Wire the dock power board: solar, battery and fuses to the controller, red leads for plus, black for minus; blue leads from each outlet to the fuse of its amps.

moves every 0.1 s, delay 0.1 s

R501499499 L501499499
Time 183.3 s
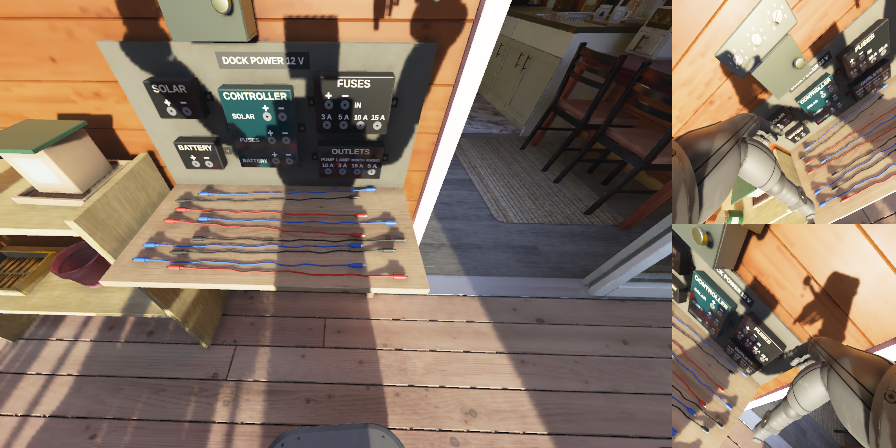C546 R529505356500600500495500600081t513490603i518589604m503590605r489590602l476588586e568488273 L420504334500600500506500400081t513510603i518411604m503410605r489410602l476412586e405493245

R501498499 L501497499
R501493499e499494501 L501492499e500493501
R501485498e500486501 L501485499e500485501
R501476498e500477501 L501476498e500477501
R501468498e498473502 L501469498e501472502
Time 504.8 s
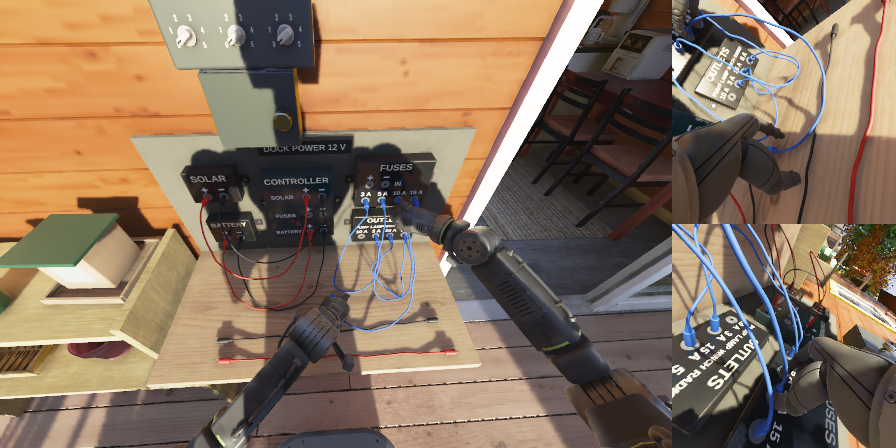C546 R544608367495524597400500495012t513522604i512557605m505537562r491534556l482533550e601609262 L501656314485598509446500416063t511481604i515416606m503394602r491466555l482467549e441631241

L499499507510516506500i499511500
L499499510511518507500i500512500
L498499513512520508500i500513500
L498499515512520508500i500511500
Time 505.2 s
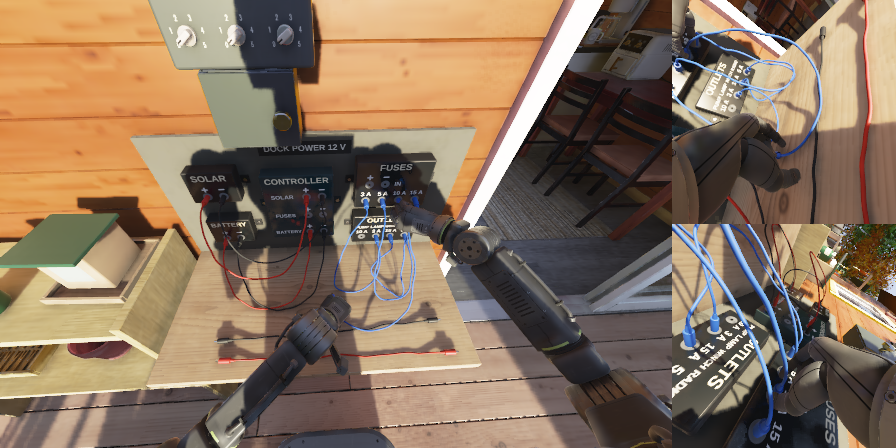C546 R544608367495524597400500495012t513522604i512557605m505537562r491534556l482533550e601609262 L501656316482596520435504424018t513478604i513432605m505463564r491466555l482467550e437630243

L498499516512521508500t501490498i501508499m500500499
L498499516512521508500t500499500i500501500
L498499516512520507500t500497499i500505499
L498499516513520507500t501487496i502518495m500500498r500500498l500500499
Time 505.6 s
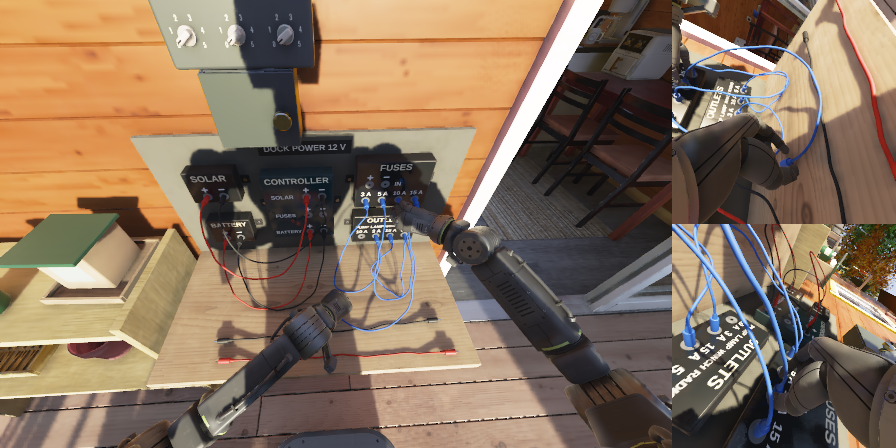C546 R544608367495524597400500495012t513522604i512557605m505537562r491534556l482533550e601609262 L500656321480591536420506440008t513473603i513443605m505463562r491466555l482467550e431628248

L497500516513520507500t500499500i500502500m500500501r501500500l500501500
L497500515513521508500t499507502i499495502m500500501r500500501
L497499515512521508500r500500501l500500501
L497500512512521508500
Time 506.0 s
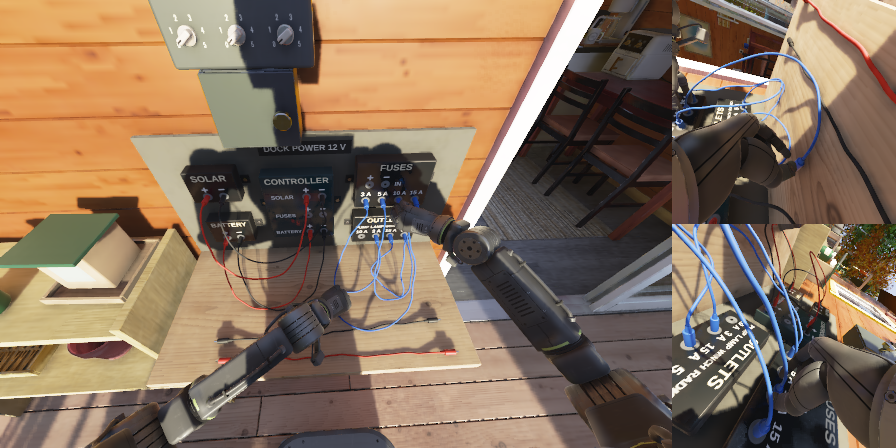C546 R544608367495524597400500495012t513522604i512557605m505537562r491534556l482533550e601609262 L500655327482584552409506459004t513472603i513448605m505463562r492466555l482468550e425625254

L497500510512520507500t500502500
L498500506510517506500
L498500504508514505500
L499500502505509503500
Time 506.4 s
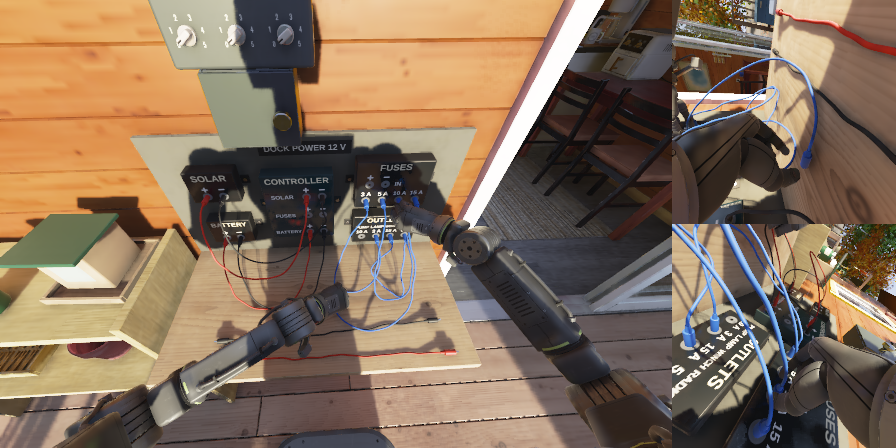C546 R544608367495524597400500495012t513522604i512557605m505537562r491534556l482533550e601609261 L500655331489574566402501482011t512478604i513444606m505463562r492466555l482467550e418620260

hold
hold
hold
hold
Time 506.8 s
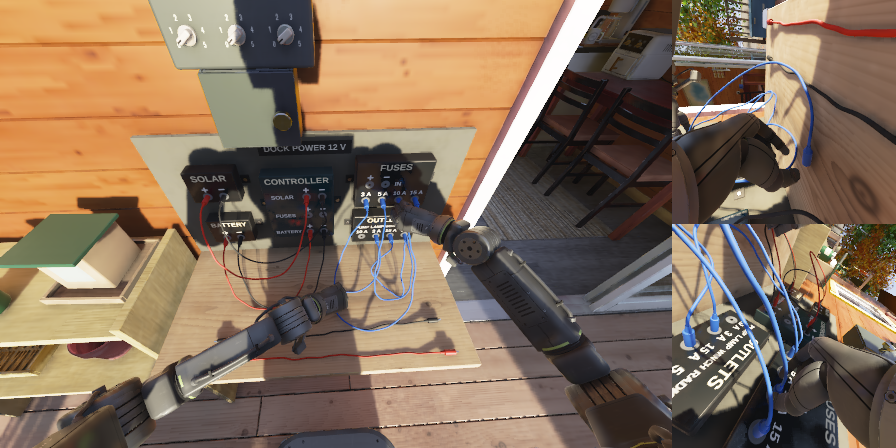C546 R544608367495524597400500495012t513522604i512557605m505537562r491534556l482533550e601609261 L499655332491572569401500488011t512478604i513444606m505463562r492466555l482467550e417619261

L500505499500498500500
L501512498500496500500
L501516498
L501516498501496500500
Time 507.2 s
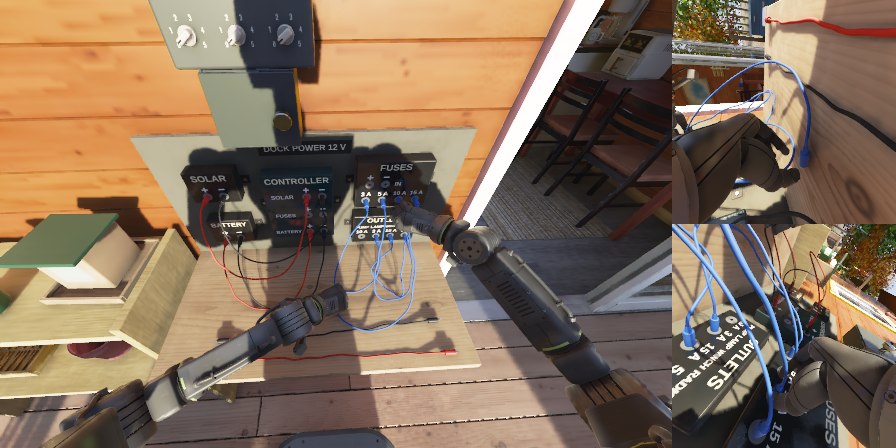C546 R544608367495524597400500495012t513522604i512557605m505537562r491534556l482533550e601609261 L500657331490572569401500486011t512478604i513444606m505463562r492466555l482467550e418619260

L500514499
L500512499
hold
L500504499500500500500
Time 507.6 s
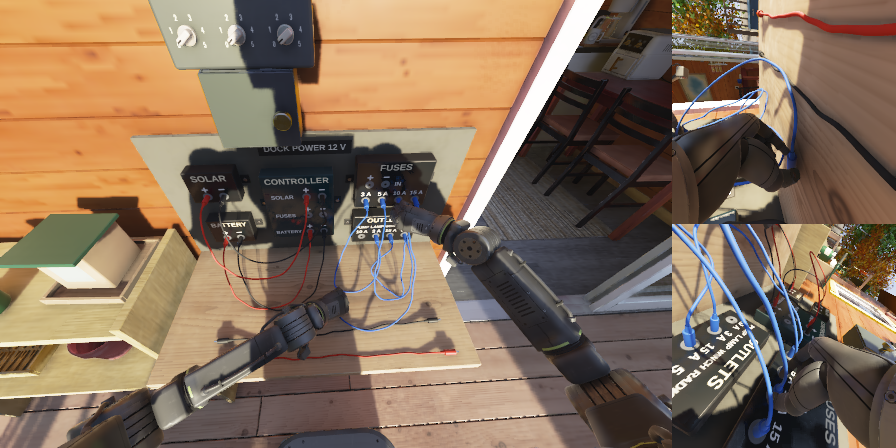C546 R544608367495524597400500495012t513522604i512557605m505537562r491534556l482533550e601609262 L500662331488572569401500483011t512478604i513444606m505463562r492466555l482467550e420622257

hold
hold
L499500499
Li500499499
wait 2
L499500500t500495500i500503500
hold
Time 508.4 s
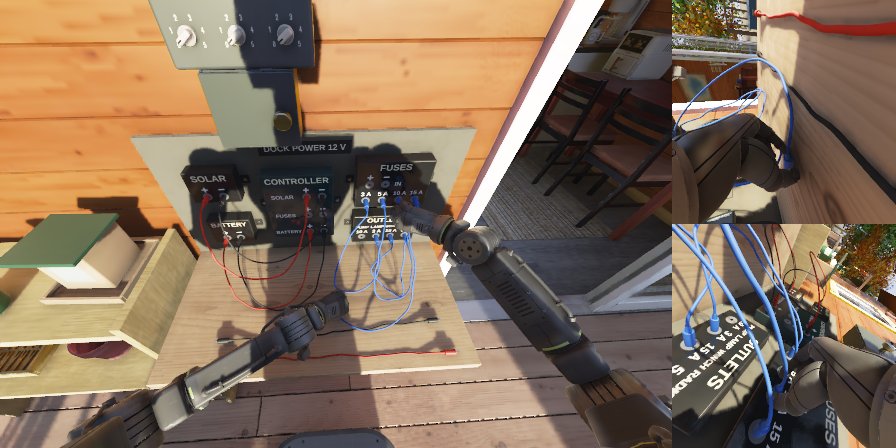C546 R544608367495524597400500495012t513522604i512557605m505537562r491534556l482533550e601609262 L500663331488572569401500483012t512477604i513444605m505463562r492466555l482467550e421622257

L499500501
Lt501496500i501504500
Lt501496500
Lt500496500i500504500
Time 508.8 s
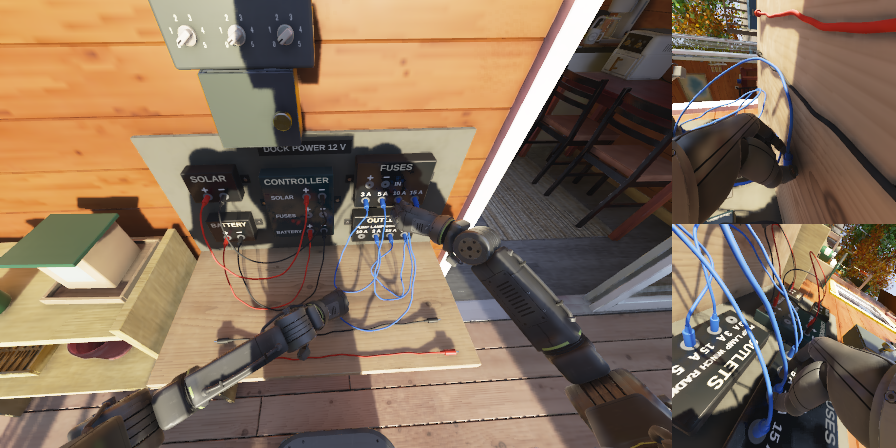C546 R544608367495524597400500495012t513522604i512557605m505537562r491534556l482533550e601609262 L500663332488572569401500483005t512472604i513447605m505463562r492466555l482467550e421622257

Lt500496500i500505500
Lt500499500i500502500
Lt501492497i501509497m500500499r500500499l501500499
Lt502484493i503516493m500500497r500500497l501500498
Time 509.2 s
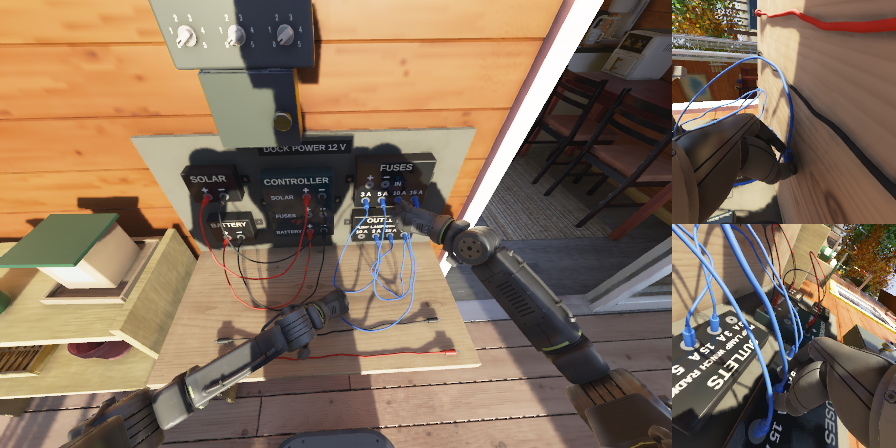C546 R544608367495524597400500495012t513522604i512557605m505537562r491534556l482533550e601609262 L500662332488572569401500483003t512471605i513448606m505463562r492466555l482467550e421622257

Lt503480491i504520491
Lm500500497l501500498
Li502520492m500500497r500500498l500500498
Lt503483493r500500498
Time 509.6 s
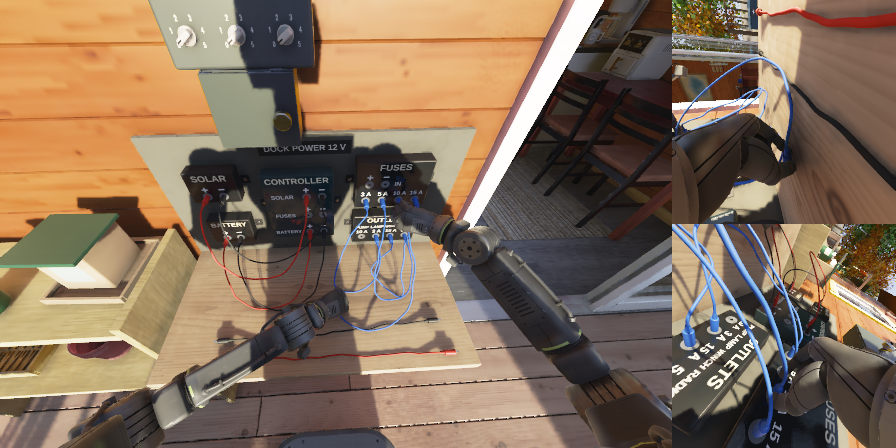C546 R544608367495524597400500495012t513522604i512557605m505537562r491534556l482533550e601609262 L500662332489571569401500483000t512468603i517449605m505463559r492466553l483467548e421622258

Lt505483493m500500497r500500498l500500498
L499503499t503492497i496504498r500500498
Lt503494498m500500498r500500498l500499498
Li498503499m500500498r500500498
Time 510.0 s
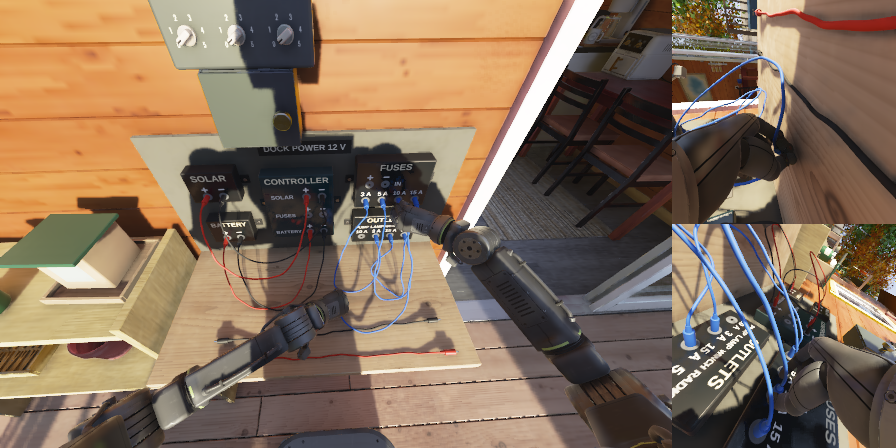C546 R544608367495524597400500495012t513522604i512557605m505537562r491534556l482533550e601609262 L500663332488572569401500483000t510455599i517464600m505463556r492467550l482467546e421622257

Lt505496499i500503499m500500498r500499498l500499498
Lt505500500i499500500
Lt506497499i500502499m500499498
Lt506495498i500504498r500499499l500499499
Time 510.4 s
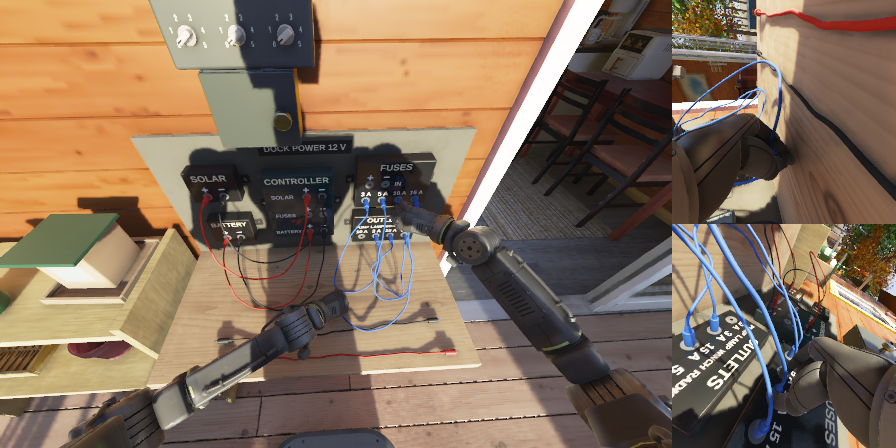C546 R544608367495524597400500495012t513522604i512557605m505537562r491534556l482533550e601609262 L500663332488572569401500483000t508456599i516464600m505463554r492466548l482466544e421622257

Lt506499500i499500500
hold
Lr499499499
L500498497
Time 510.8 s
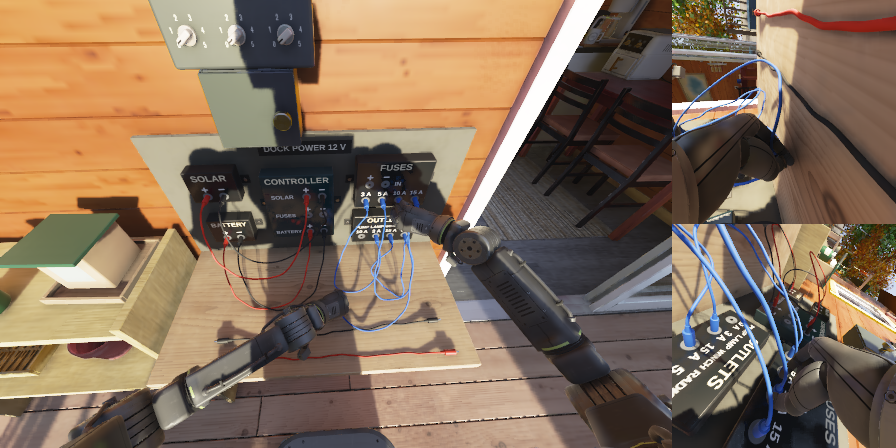C546 R544608367495524597400500495012t513522604i512557605m505537562r491534556l482533550e601609262 L500663332488572569401500483000t507456599i515463600m505462553r492465547l482465543e421622257

L501497494500501500500
L504491488r500499500
L509484483500502500500
L518475485500502500500
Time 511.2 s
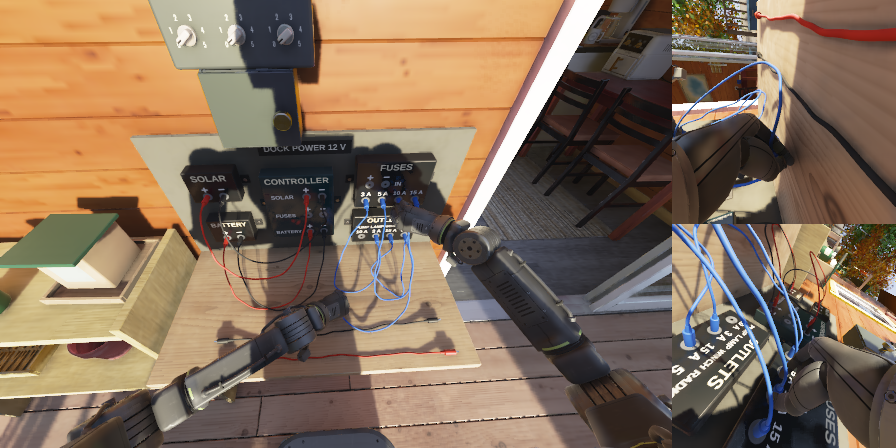C546 R544608367495524597400500495012t513522604i512557605m505537562r491534556l482533550e601609262 L500662330489572569401500484000t507456599i515463600m505462553r491464547l482465543e421622257

L527467493500503500500
L533463507500503500500
L534463521500503500500
L529467535500503500500
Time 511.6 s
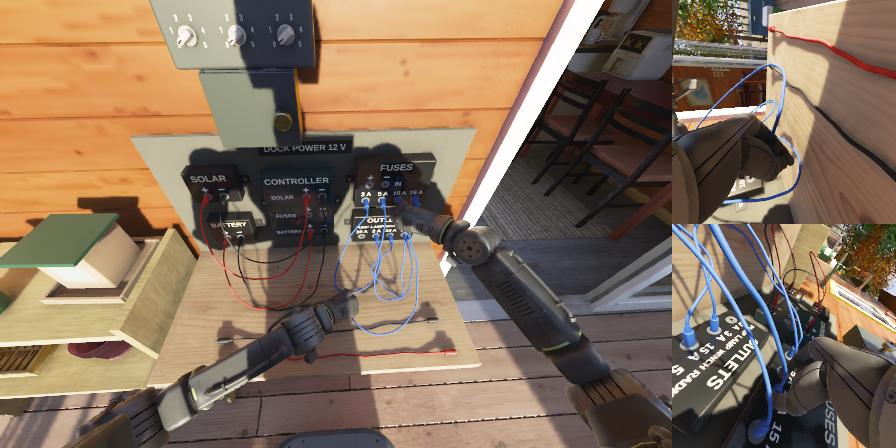C546 R544608367495524597400500495012t513522604i512557605m505537562r491534556l482533550e601609262 L507654328490572569401500486000t507456599i515463600m505462553r491464547l482465543e424622259

L523472545500503500500
L518477552500503499500t506498500i500501500
L515482556500503499500t507496499i501503499
L515486556500503499500t507494498i501505497
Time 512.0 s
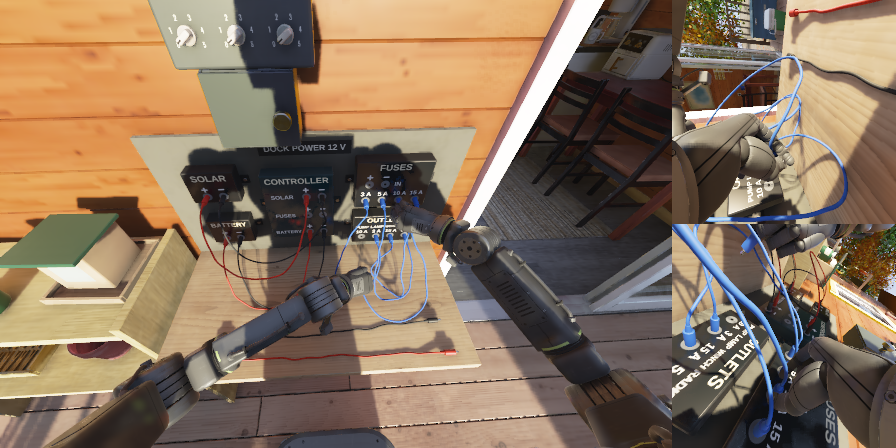C546 R544608367495524597400500495012t513522604i512557605m505537562r491534556l482533550e601609261 L515645340492572569401499489000t507456599i515463601m505462553r491464547l482465543e431618271

L515490555501503500500t507493497i501506496
L513494549501503500500
L510498541
L505500530500502499500i500505498
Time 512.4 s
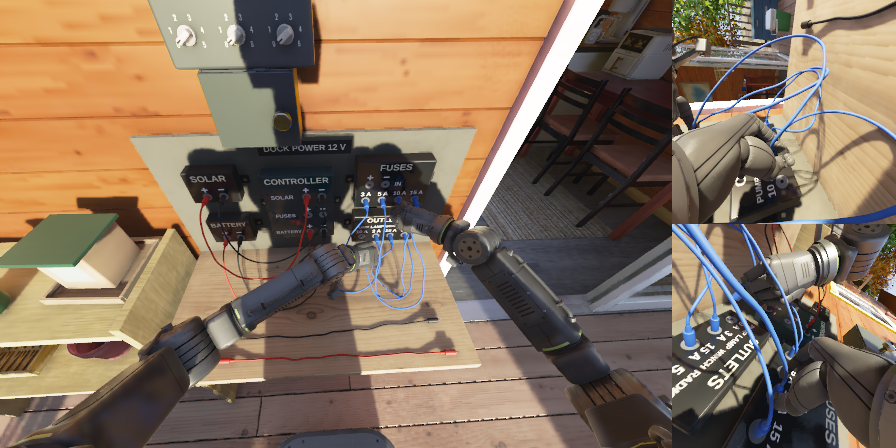C546 R544608367495524597400500495012t513522604i512557605m505537562r491534556l482533550e601609261 L520642357494572569400499492000t508455599i516465600m505462553r491464547l482465543e439610283

L502501519500502499500
L500501510
Li498503498
L499500501t501512506i495489506m500502510r500503509l501502507
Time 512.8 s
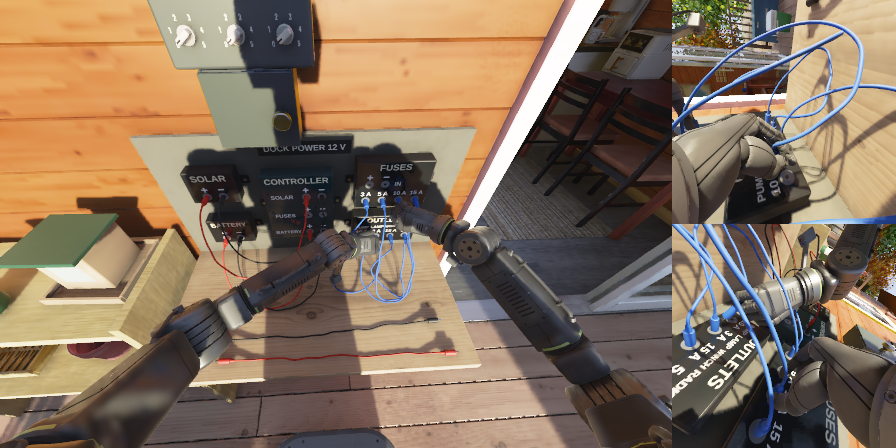C546 R544608367495524597400500495012t513522604i512557605m505537562r491534556l482533550e601609261 L522642365496572569400500495000t511453598i518466600m505462552r491464547l482465543e442606288

Lt502510506i497491505
Li499494504r500501507
Lt506505504i500498501
Lt506502503
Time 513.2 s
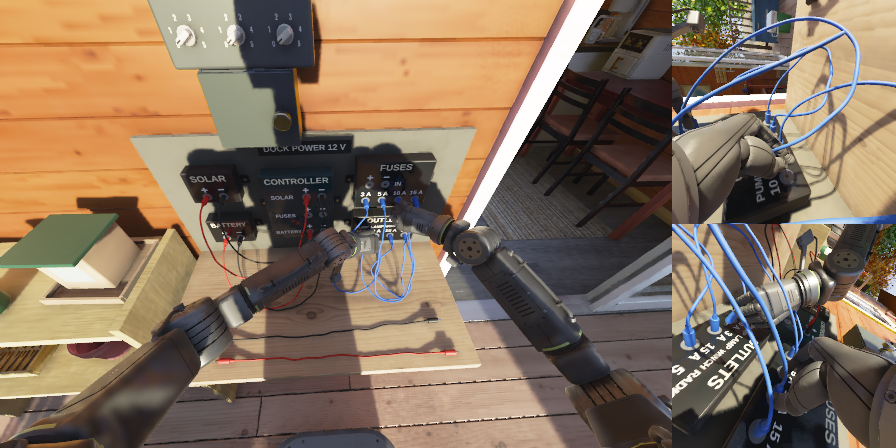C546 R544608367495524597400500495012t513522604i512557605m505537562r491534556l482533550e601609261 L522642365497572569400500495000t507458602i515461604m505464561r491467555l482467549e443606288

Lt506501502i499500500
hold
Lt506500501
hold
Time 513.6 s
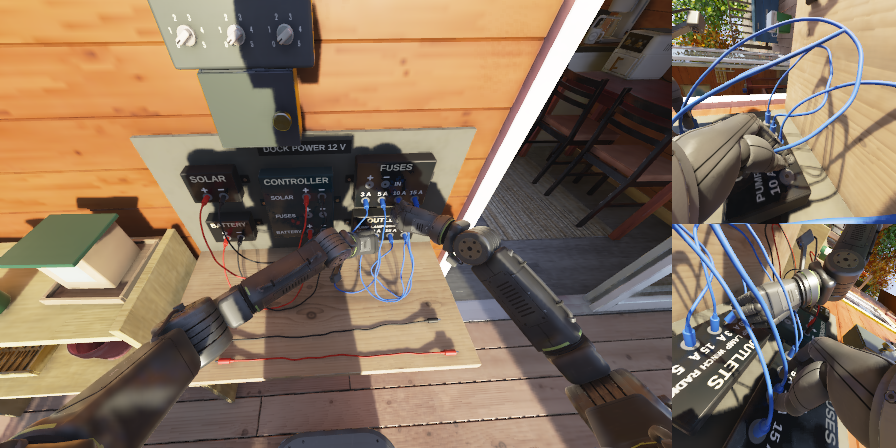C546 R544608367495524597400500495012t513522604i512557605m505537562r491534556l482533550e601609261 L522642365497572569400500495000t506459603i515461604m505463561r492466556l482467550e443606288

Lt507497500i500499500
Lt507489497i501507497m500501499r500500498l500500499
Lt509481493i503514493m500501498l500500498
Lt509479491i503516492m500500497r500500497
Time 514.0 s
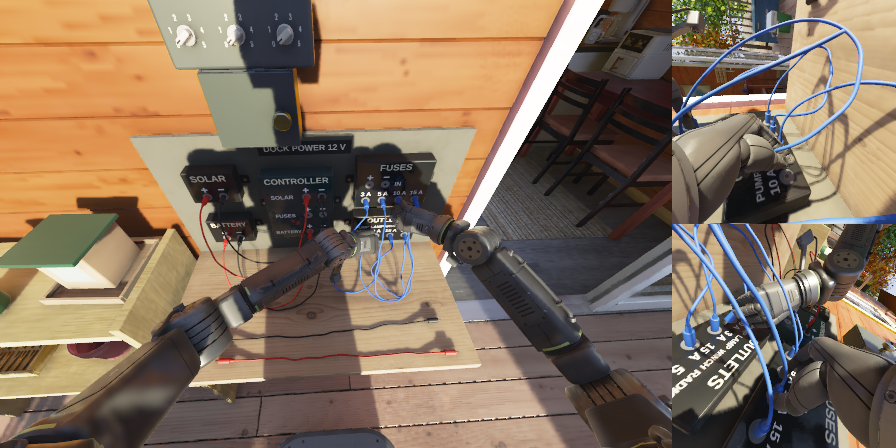C546 R544608367495524597400500495012t513522604i512557605m505537562r491534556l482533550e601609261 L522642365497572569400500495000t506459603i515461604m505462561r492466555l482467549e442606288

Lt509482493i503513494m500500497l501500498
Lt508489496i501506497r500500498l501500498
Lt507493498i501505498m500500498r500500498
Li501506497m500500498r500500498l500500498
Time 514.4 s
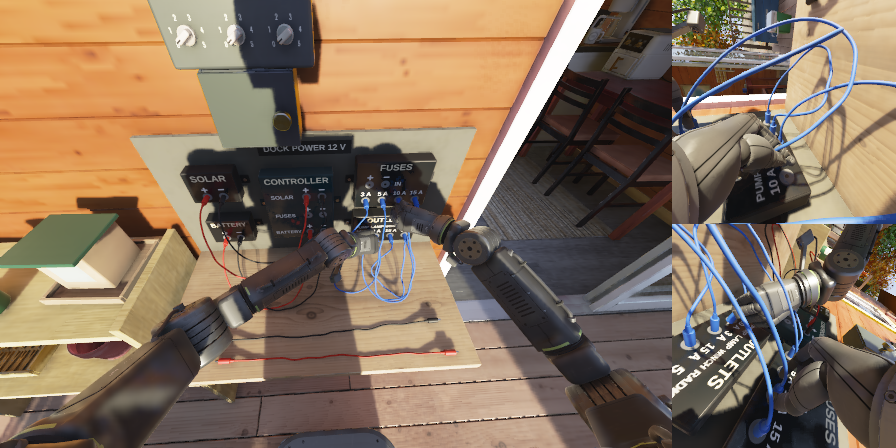C546 R544608367495524597400500495012t513522604i512557605m505537562r491534556l482533550e601609261 L522642365497572569400500495000t506456603i515463603m505460559r492466552l483467547e442606288

Lm500500498r500500498
Lr500500498l500500498
Lr500499498
Lr500499498l500499498
